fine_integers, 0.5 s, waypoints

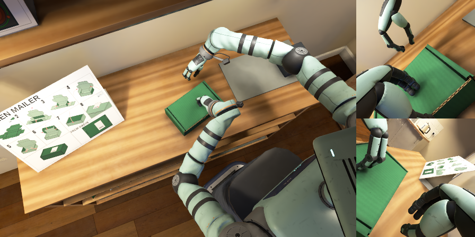R 611 -72 913, 2 17 -99, 14 98 17, 19, tips 13 24 105, 18 55 105, 3 55 105. L 463 -29 895, 1 0 -100, -100 -1 -1, 45, tips 13 -10 104, 18 -69 105, 3 -67 105. Base. Camera 233 273 1826, 27 -18 -94, -62 -78 -3
61128,-7241,91311,2179,31096,2673,1860,1285,2369,10458,1764,5490,10536,342,5489,10548,46350,-2896,89521,-22304,22055,-44,4495,1251,-1034,10446,1777,-6871,10533,317,-6707,10530,0,0,0

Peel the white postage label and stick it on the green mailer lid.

58344,-15607,97232,10397,28866,2266,1843,1297,2356,10461,1848,5422,10517,346,5469,10591,45694,133,93933,-20426,23820,-20,2361,1250,-2074,10452,1767,-5715,10537,322,-5730,10534,11,-2,-1
